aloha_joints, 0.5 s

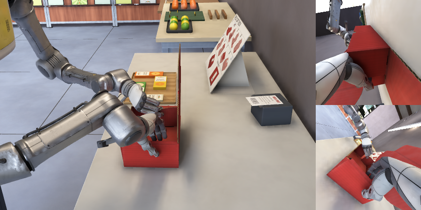R joints 18 35 -29 108 73 -53 -59, 587 -116 72, 35 29 -89, 3 95 32, 41, tips 14 23 134, 25 82 136, 7 79 136, -11 79 131. L joints 3 28 -36 108 27 -17 -70, 601 121 57, 91 -6 -42, 0 99 -16, 0, tips 19 -44 122, 19 -57 124, 7 -48 68, -11 -47 60. Torso joints 810. Base. Camera 653 -1010 627, -6 90 -43, 100 5 -3
[0.059, 0.487, -0.627, 1.891, 0.468, -0.302, -1.214, 0.00, 0.019, -0.044, 0.122, 0.019, -0.057, 0.124, 0.007, -0.048, 0.068, -0.011, -0.047, 0.060, 0.323, 0.611, -0.498, 1.887, 1.270, -0.925, -1.031, 0.40, 0.014, 0.023, 0.134, 0.025, 0.082, 0.136, 0.007, 0.079, 0.136, -0.011, 0.079, 0.131, 0.810, 0.000, 0.000, 0.000]

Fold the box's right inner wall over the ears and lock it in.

[0.058, 0.489, -0.634, 1.885, 0.467, -0.282, -1.226, 0.00, 0.023, -0.071, 0.106, 0.025, -0.032, 0.105, 0.007, -0.048, 0.068, -0.011, -0.047, 0.060, 0.262, 0.553, -0.623, 1.937, 0.715, -0.886, -0.954, 0.38, 0.014, 0.022, 0.134, 0.025, 0.078, 0.136, 0.007, 0.079, 0.136, -0.011, 0.079, 0.131, 0.809, 0.000, 0.000, 0.000]
